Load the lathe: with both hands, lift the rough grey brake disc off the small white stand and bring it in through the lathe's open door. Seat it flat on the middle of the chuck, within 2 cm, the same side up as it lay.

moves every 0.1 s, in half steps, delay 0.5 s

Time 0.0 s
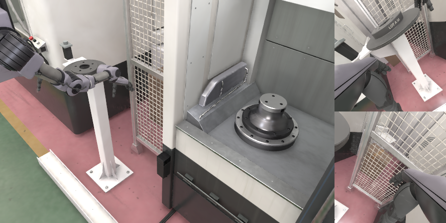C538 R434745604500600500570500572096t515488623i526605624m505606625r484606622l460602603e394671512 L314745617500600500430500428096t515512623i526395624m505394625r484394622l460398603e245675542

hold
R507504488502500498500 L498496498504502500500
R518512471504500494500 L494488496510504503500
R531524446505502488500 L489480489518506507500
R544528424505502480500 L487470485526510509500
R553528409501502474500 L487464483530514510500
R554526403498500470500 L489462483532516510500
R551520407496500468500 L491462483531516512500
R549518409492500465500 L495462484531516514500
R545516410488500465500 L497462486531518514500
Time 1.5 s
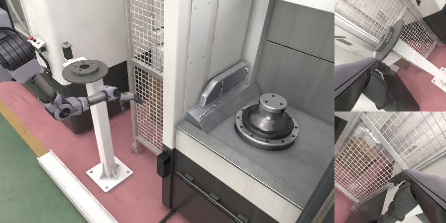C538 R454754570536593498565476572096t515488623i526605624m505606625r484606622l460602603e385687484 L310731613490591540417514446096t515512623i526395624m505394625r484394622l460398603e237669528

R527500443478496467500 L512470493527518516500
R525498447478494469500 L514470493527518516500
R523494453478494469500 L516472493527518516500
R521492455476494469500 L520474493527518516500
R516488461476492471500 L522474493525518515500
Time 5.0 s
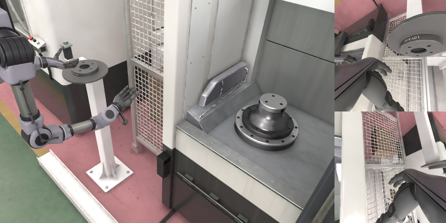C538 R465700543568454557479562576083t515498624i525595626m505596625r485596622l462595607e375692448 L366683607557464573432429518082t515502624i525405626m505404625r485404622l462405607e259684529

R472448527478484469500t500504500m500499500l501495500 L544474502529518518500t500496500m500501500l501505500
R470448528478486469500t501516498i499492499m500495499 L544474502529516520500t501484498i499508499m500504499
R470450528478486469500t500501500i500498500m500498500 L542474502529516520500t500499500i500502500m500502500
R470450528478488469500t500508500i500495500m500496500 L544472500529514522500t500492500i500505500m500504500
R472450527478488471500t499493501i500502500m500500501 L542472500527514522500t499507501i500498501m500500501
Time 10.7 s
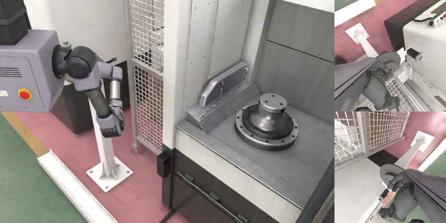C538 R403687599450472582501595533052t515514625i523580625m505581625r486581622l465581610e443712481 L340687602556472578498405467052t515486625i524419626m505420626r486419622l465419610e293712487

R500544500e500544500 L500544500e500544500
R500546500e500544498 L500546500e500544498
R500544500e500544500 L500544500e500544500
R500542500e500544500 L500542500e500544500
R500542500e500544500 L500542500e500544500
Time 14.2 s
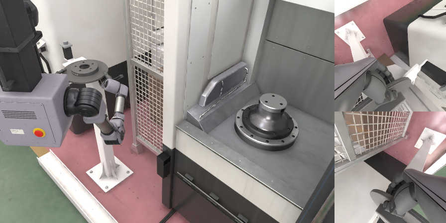C538 R405730632450472582501594533021t515530624i522564625m505566625r488565622l468566610e436749510 L342730635556472578498406467016t515468623i522438624m505436624r488435622l468433610e302749516

Rt505534483i499482493m500494499r500496500l501496500 Li499505500m500505500r500505500l501506500
Rm500495499 Lt500501500i499506500m500506500r500505500l501506500
Rt505534482 Li500501500m500506500r500505500l501506500
Lm500506500r500506500l501506500
Lt500498500i500504499m500501500r501506500l501505500
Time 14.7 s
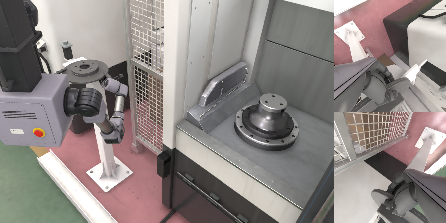C538 R405729632450472582501594533008t515536623i522559624m505558622r488561622l469562610e436749511 L342730635556472578499405467016t515469624i522438626m505438626r488438622l469437610e302749516

Lt502482494i499512496m500504497r501506500l501504500
Lt504467487i498519493m500508495
Lt505459479i498524489m500512493
L500500500m500511494r501507497
Li498525488m500512493r501508496l500501500
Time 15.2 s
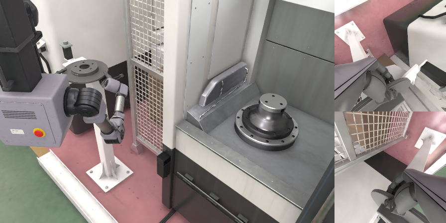C538 R405729632450472582501594533008t515535623i522559624m505557623r488557622l470558610e436749511 L341730635556472578499405467012t515470625i521441626m505445626r489445622l470446610e302749515

Lm500512494
hold
R500506500 L500500500
R500500500502500498500 L500494502504502498500
R500490502504500498500 L500484504506502498500
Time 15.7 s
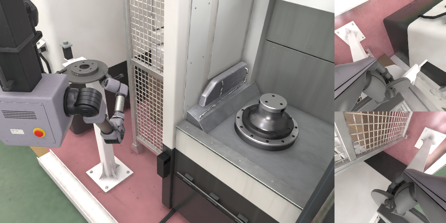C538 R405729632450472582501594533008t515535623i522559624m505557623r488557622l470558610e436749511 L342730635556473578499405468007t515467624i521443626m505445625r489449622l471449610e302749516

R500476502506500500500 L500470504508500498500
R500460500508500500500t505533483i498480492 L500452502512500499500
R500440494510500501500i498477490m500491496 L500432494t505462480r501507497
R499424484i498476491m500489496r500494497 L501416484
R498410470 L502398472
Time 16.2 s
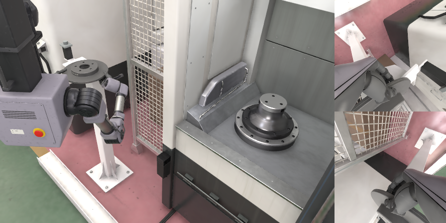C538 R405729632450472582502594533008t515536623i522560624m505558623r488557622l470558610e436749511 L342730635557473578499405468007t515466624i521443626m505445625r489449622l471450610e302749516

R496408458 L502404456
R495422442 L501420440
R494436430 L500438428
R494456426 L500452426
R494460426508498502500 L500458424
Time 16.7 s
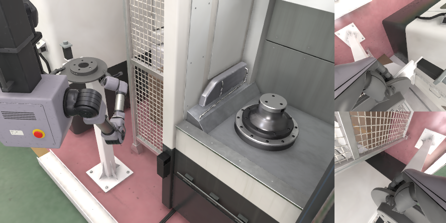C538 R405720627450472582502594534008t516544621i522568626m505566625r488562623l470558610e438749511 L341720629557473578501406467007t515462623i522439627m505441627r489444624l471449610e300748516

R494466426 L500462426
R496468426 L500464426
R496472434 L502470432
R495476446 L501474444
R496478462 L502476462
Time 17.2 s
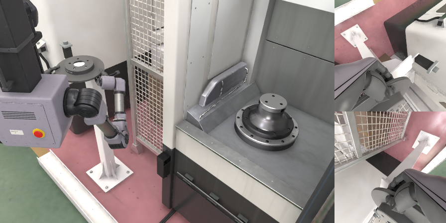C538 R404711608450472582502594534008t516544620i522568626m505566625r488562623l470558610e444750502 L340711610556473578501406467007t515462623i522439627m505441627r489444624l471449610e292750508

R495478476 L501474476
R497480490 L503476490
hold
hold
hold
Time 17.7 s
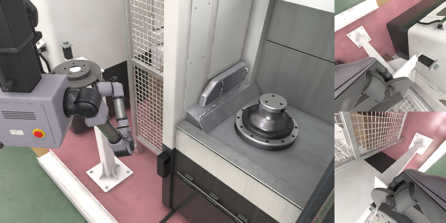C538 R403709590450472582502594534008t516544620i522568626m505566625r488562623l470558610e453751490 L340709593556473578501406466007t515462623i522439627m505441627r489444624l471449610e283751496

B500500499
L504484506 B496496493
B489488483
B481479469
L514486503504500494500 B474471457
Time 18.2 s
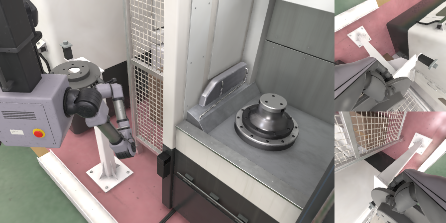C538 R403708588450471581502594535008t516544620i522568626m505566625r488562623l470558610e454751489 L340708591557472577500406465007t515462623i522439627m505441627r489444624l471449610e281750495

B466464445
B460459437
B455454429
B452451423
B450449421
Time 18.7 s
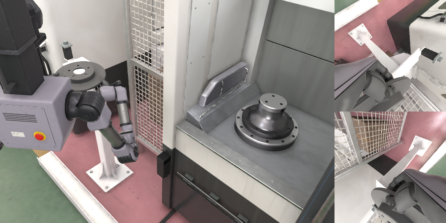C538 R419708578456471585505594535008t516544620i522568626m505566625r488562623l470558610e462751475 L356708586562472573498406465007t515462623i522439627m505441627r489444624l471449610e291750495

B450450422
B452452425
Ll500502499 B455455429
B459458435
B465464444
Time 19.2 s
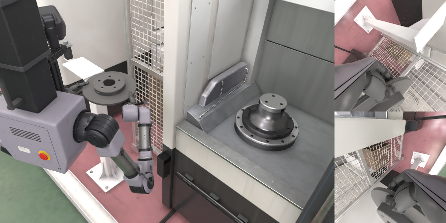C538 R467708537479471593514594532008t516544620i522568626m505566625r488562623l470558610e482750426 L407708560578471555489406467007t515462623i522439627m505441627r489444624l471449610e321750488

B473471455
L501484512 B480478467
B489487481
B497494492
B504495498
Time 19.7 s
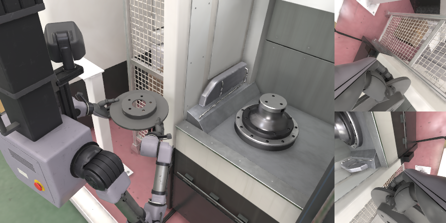C538 R500708486502471596521594528008t516545620i522568626m505566625r488562622l470558610e489750375 L449708522589471535481406471007t515462623i522439627m505441627r489444624l471450609e348750474

B511489498
B518480496
B525471494
B531463492
B537458491
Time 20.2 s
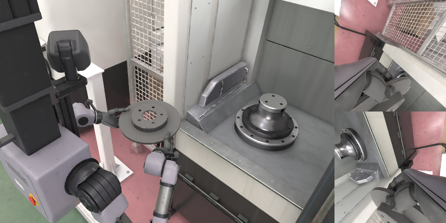C538 R507708472508471595523594527008t516544620i522568626m505566625r488562623l470558610e489750361 L458708511592471528479406472007t515462623i522439627m505441627r489444624l471450609e355750470

B541453490
B544450489
B545447489
B547446489
B548445489
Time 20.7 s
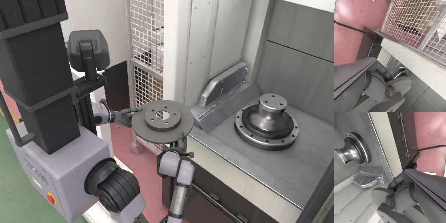C538 R529708470510471595523594526008t516544620i522568626m505566625r488562623l470558610e508750361 L480708511592471526479406472007t515462623i522439627m505441627r489444624l471450609e376750472

B547446488
B544449489
B541453490
Ll500503499 B537458491
B533462492
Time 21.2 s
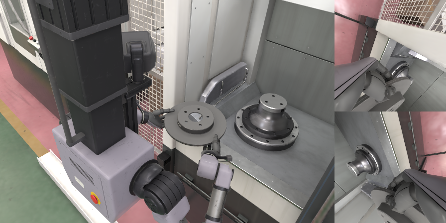C538 R567708467514471595524594525008t516544620i522568626m505566625r488562623l470558610e542750358 L521708510593471523478406473007t515462623i522439627m505441627r489444624l471450609e415750474

B528469493
B521477495
B514484496
B507492498
hold
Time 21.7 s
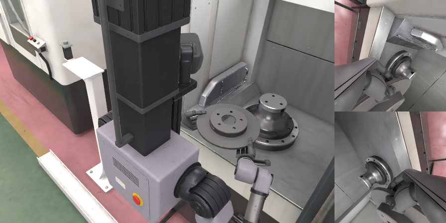C538 R601708462517471594525594524008t516544620i522568626m505566625r488562623l470558610e572750354 L556708507594471519477406474007t515462623i522439627m505441627r489444624l471450609e449750475

hold
hold
hold
hold
R515488517500500500500 L517486515500500500500
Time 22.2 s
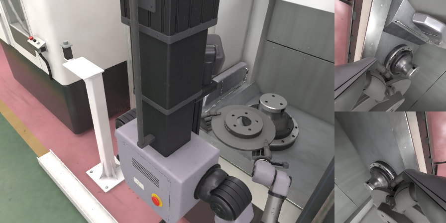C538 R612708460519471594526594524008t516544620i522568626m505566625r488562622l470558610e581750353 L568708505594471518476406474007t515462623i522439627m505441627r489444624l471450609e460750475

R524488529 L527488528
R539486546 L542486544
R551482559 L553482557
R562482572502500498500 L564482570498500494500
R570480580 L572482578
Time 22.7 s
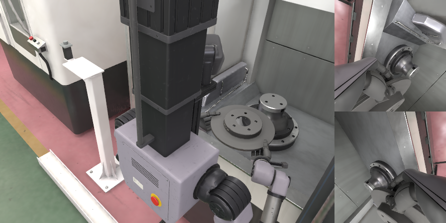C538 R612708461519472594525594523008t516544620i522568626m505566625r488562623l470558610e581750354 L567708506594473518478406474007t515462623i522439627m505441627r489444624l471450609e460750476

R573478584500500498500 L575484584496500496500
R575478586500500498500 L577482586
R573478586500500500500 L575482584496500496500
R575480586500500500500 L575482584
R575480586 L577480584
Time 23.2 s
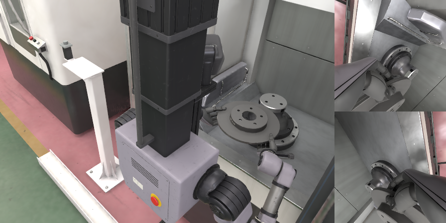C538 R624708475519474595524595521008t516544620i522569626m505566626r488562622l470558610e584750372 L579709519595474519479405476007t515462623i522439627m505441627r489445624l471451609e475749480

R577480586 L579480587
R575480586 L577480586
R575482586 L577482586
R575484588506500496500 L577482586
R575484586 L577480584500498492500
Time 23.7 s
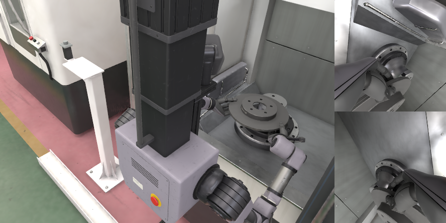C538 R642708495519478596523596517008t516545620i522569626m505566626r488562622l470558610e592742392 L597710539595476519480404479007t515462623i522439627m505441627r489445624l471451609e493742488

R570484580 L572482578
R562484570 L564484570
R553488557 L555486557502500494500
R543490549 L545486549
R534490538 L536486538
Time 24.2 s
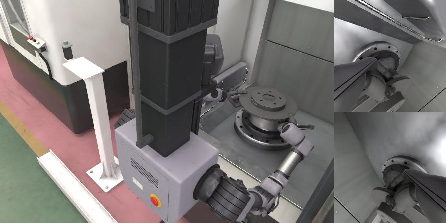C538 R659709515518477596524595518008t517545620i522569627m505566626r488562622l470558610e600728407 L614711559595475519480404479007t515462623i522439627m505441627r489445624l471451609e508728497

R524488529 L526484530
R517482519 L519478519
L513474513
hold
hold
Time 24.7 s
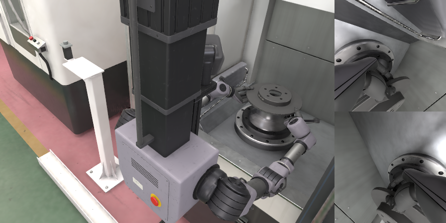C538 R670713527518477596524595518008t517545620i522569627m505566626r488562622l470558610e605713416 L625715572595475519479405479007t515462623i522439627m505441627r489445624l471451609e518714503

R509474511506500496500
R509478511 L510476509
R509484511 L510480509
R508488508506500498500 L510484509
R508488508 L510484509
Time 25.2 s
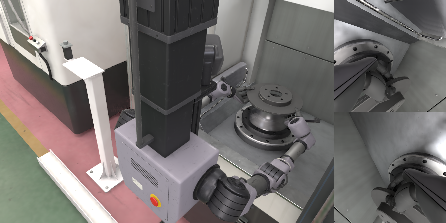C538 R671714528519478596524595518008t517545620i522569627m505566626r488562622l470558610e606712417 L626716573595475519479404479007t515462623i522439627m505441627r489445624l471451609e519712503

R508486508 L510482509
R509486511 L512482509
R509488511 L511482511
R509488511 L511484511
R507486510 L509484511
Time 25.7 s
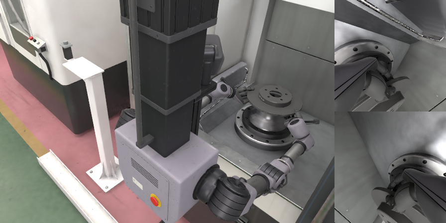C538 R671716528519477595524595519008t517545620i522569627m505566626r488562622l470558610e606712417 L626718573595475520479404479007t515462623i522439627m505441627r489445624l471451609e519712503

R509486511 L510484509
R509488511 L512484509
R509488511 L511484511
R509486511 L511482511
R509486511 L511482511
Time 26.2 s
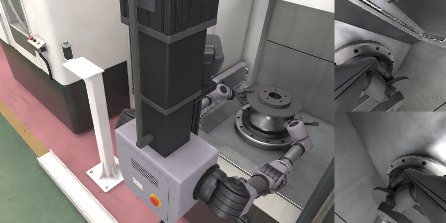C538 R671719528519477595524595519008t517545620i522569627m505566626r488562622l470558610e605713417 L626721573595475520479404479007t515462623i522439627m505441627r489445624l471451609e519713502

R509486511 L511482511
R509488511 L511482511
R509486511 L510482509
R509486511 L510484509
R509486511 L511484511
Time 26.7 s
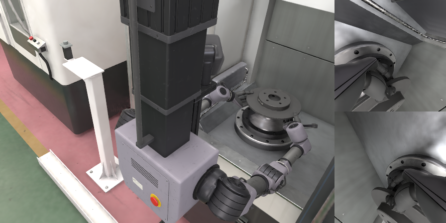C538 R671722528519477595524595519008t517545620i522569627m505566626r488562622l470558610e605713417 L626724572595475520479404479007t515462623i522439627m505441627r489445624l471451609e519713502

R507488510 L511484511
R507486510 L509482511
R508486508 L510484509
R506490508 L508488506
R506494506 L508492506
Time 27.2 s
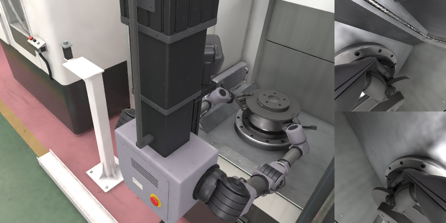C538 R671725528519477595524595519008t517545620i522569627m505566626r488562622l470558610e605713417 L626727572595475520479404479007t515462623i522439627m505441627r489445624l471451609e520713502

R506484508502500498500 L508484508500500498500
hold
hold
hold
hold
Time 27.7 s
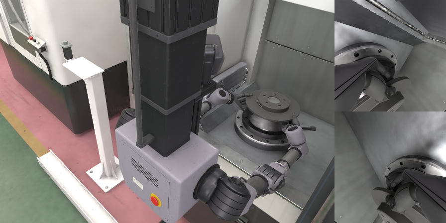C538 R671725528519476595525595519008t517544621i522568626m505565625r488561622l470558610e604714417 L626727573595474520478405478007t515463623i522439627m505441627r489445623l472451609e520714501

hold
R506498506t501514494i499486496m500493498r500496499 L504498506502500494500t502481492i499515495m500508497r500505498
R506502506t500499500i500499500m500499500r500499500 L504502506t500501500i500501500m500501500r500501500l500500501
R504506506i500501500m500501500r500501500l500501500 L504506506i500499500m500499500r500499500l500499500
R504508506m500502500 L504508506
R502510504t500500499i500501500r500502500l500502500 L502510502t500499500i500499500m500499500r500499500l499497500
R496510498m500501500l500502500 L498510496t500500499m500499500r500499500
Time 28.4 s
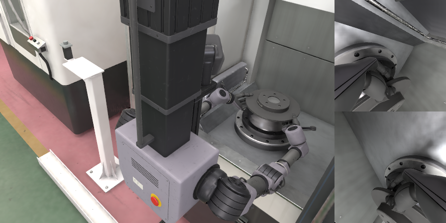C538 R671725528519476595525595519008t516543621i522568626m505565625r488561622l470558610e604714417 L626727573595474519479405478007t515463623i522439627m505442627r489445623l472451609e520714502

R489510489t500495500i500504499m500505500r500505500l499505500 L491510487t500504499i500496499m500495499r500495500l499495500
R483508483t499484502i501506499m500508500r499509499l498507500 L483508481t500508500i501493498m500493499r499493498l498489500
R472508470t499476503i501507499m500510500r499510499l497513500 L472508470t501512501i501493499m500491499r499489499l497487500
R462504460t499477503i501508500m500510500r499511499l498511500 L460504460t501513501i501492499m500491499r499487499l497484500
R447502447t500484502i501508500m500511500r499512500l497513500 L447502447t500511501i501492500m500490500l498488501
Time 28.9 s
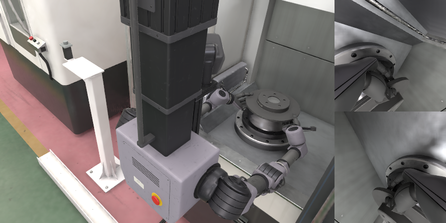C538 R672726529519474595525594521013t516541621i523570627m505567626r488563622l469560610e604715417 L627727574594472519477405477013t515466624i522437627m505440627r488444624l471449609e519714501

R435500436t500489501i501510500m500511500r499512500l497512500 L436500434t500510500i501491499m500490499r499490499l497485500
R426502424t500490500i501510500m500511500r499512500l498511500 L426500424t500509500i501490500m500489500r499488499l497486500
R420500417t500491500i501509500m500510500r499510500l498511499 L420500417t500510500i501489500m500489500r499487500l498489500
R418500417i500505500m500505500 L421500415t500511500i501489500m500489500r499487500l498491500
R418500417i500501500m500501500 L419500415i501492500m500492500r499491500l499494500
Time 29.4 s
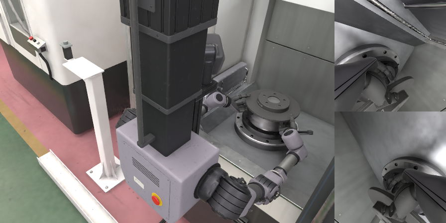C538 R664727521519475595525595520051t515515624i524580626m505580626r487577621l466575610e598728409 L619729565594473520477405478038t515481624i523427626m505427625r487429622l467431609e510729495

R417500415m500498500 L417500413
R417500417502498500500 L419502415l499496499
R422500424 L426500422
R430500430 L432500428
R441500441 L441500439
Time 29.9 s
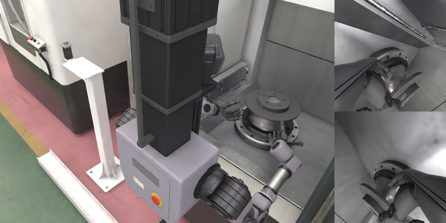C538 R644727500519475595525595520074t515503625i525592626m505593626r485591622l463590609e584746390 L599728545594473520478405478069t515495624i524411625m505411625r485411622l464413610e489746483

R453500451 L453500451
R466500466 L466500466
R477500477 L477500477
R489500489 L489500487
R496500496 L496498496
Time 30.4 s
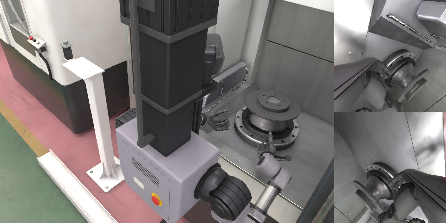C538 R625727481519475595525595520073t515503625i525591626m505591626r485591622l463590609e571754372 L580729526594473520478405478072t515497624i524410626m505410625r485410622l463410609e468752472

hold
hold
hold
hold
hold
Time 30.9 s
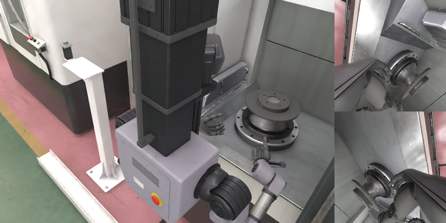C538 R620727475519475595525595521073t515503625i525591626m505591626r485591622l463590609e568755366 L575729520594473520477405478072t515497624i524410626m505410625r485410622l463410609e461752470

hold
hold
hold
hold
hold
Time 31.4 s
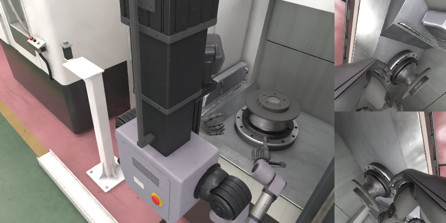C538 R620727475518474595525595521073t515503625i525591626m505591626r485591622l463590609e568755366 L575729520594473519477405478072t515497624i524410626m505410625r485410622l463410609e461752470

hold
hold
hold
hold
hold
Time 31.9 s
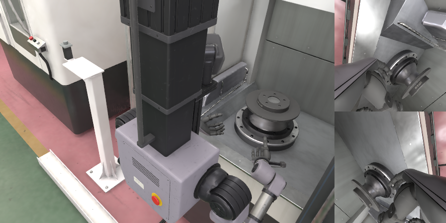C538 R620727475518474595525595521073t515503625i525591626m505591626r485591622l463590609e568755366 L575729520594473519477405478072t515497624i524410626m505410625r485410622l463410609e461752470

done
